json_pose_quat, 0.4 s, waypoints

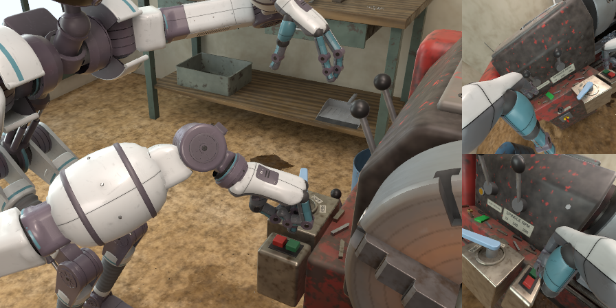R 816 -133 894, 15 21 -97, 95 25 20, 0, tips 29 55 100, 26 59 154, 8 54 93. L 685 204 1080, 0 0 -100, -100 0 0, 119, tips 22 14 152, 30 -130 154, 6 -130 154. Camera 1103 -844 1497, -44 75 -50, 87 50 -1
{"right": {"position": [0.816, -0.133, 0.894], "rotation": [0.005, -0.599, -0.790, -0.132], "gripper": 0.000, "thumb": [0.029, 0.055, 0.100], "index": [0.026, 0.059, 0.154], "middle": [0.008, 0.054, 0.093]}, "left": {"position": [0.685, 0.204, 1.080], "rotation": [0.000, 0.707, -0.707, 0.000], "gripper": 0.119, "thumb": [0.022, 0.014, 0.152], "index": [0.030, -0.130, 0.154], "middle": [0.006, -0.130, 0.154]}}

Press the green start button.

{"right": {"position": [0.816, -0.135, 0.885], "rotation": [0.005, -0.599, -0.790, -0.131], "thumb": [0.030, 0.055, 0.100], "index": [0.026, 0.060, 0.154], "middle": [0.009, 0.054, 0.093]}, "left": {"position": [0.685, 0.204, 1.079]}}
